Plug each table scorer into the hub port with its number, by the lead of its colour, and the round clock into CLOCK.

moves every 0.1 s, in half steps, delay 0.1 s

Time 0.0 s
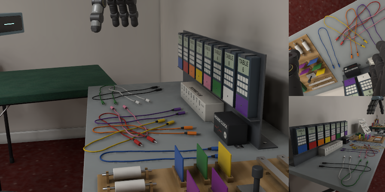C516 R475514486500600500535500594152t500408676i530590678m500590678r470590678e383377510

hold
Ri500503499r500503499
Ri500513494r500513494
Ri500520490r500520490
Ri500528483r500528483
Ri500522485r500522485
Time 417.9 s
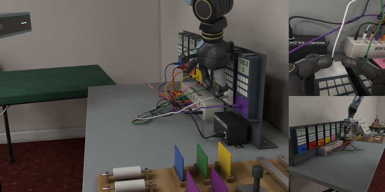C516 R548570506508594533475470592016t500479657i530624657m500519660r470625657e463436533

R484462499t500493501m500507500
R456440495498502498500t500493500m500506500
R428428491495504495500
R417420497494506491500e448390550
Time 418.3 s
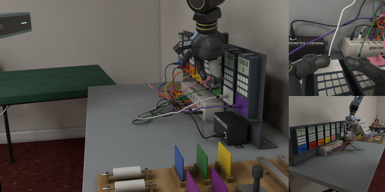C516 R542561506509594532475471592028t500474658i530624657m500525660r470625657e460429535

R419420505492506490500t500499500e449400577
R428426520488508487500e441402577
R433428529485510485500e423398563
R436428533483510484500e413398553
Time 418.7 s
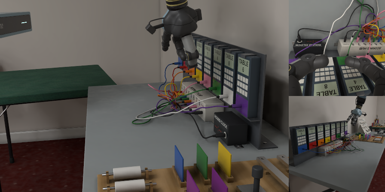C516 R526545508520595525478480595030t500472658i530624657m500525660r470625657e448407547

R440432540483510482500
R443436545481510482500
R449444538483508484500
R461456531486506489500
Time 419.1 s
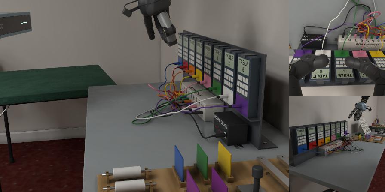C516 R514531516534593511484495599030t500472658i530624657m500525660r470625657e429386556

R478476518493504494500
hold
R500498500500500500500
hold
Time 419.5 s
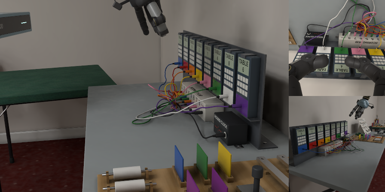C516 R510527519539592506486500599030t500472658i530624657m500525660r470625657e418378560

R500500500
hold
hold
hold
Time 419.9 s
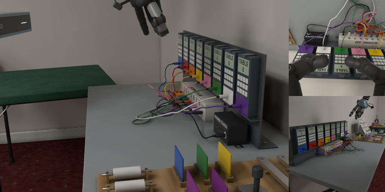C516 R510527519539592506486500599030t500472658i530624657m500525660r470625657e418378560

hold
hold
hold
hold
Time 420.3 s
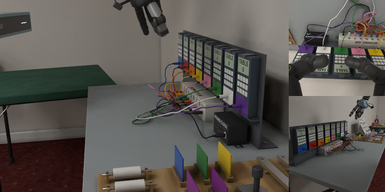C516 R510527519539592506486500599030t500472658i530624657m500525660r470625657e418378560

done
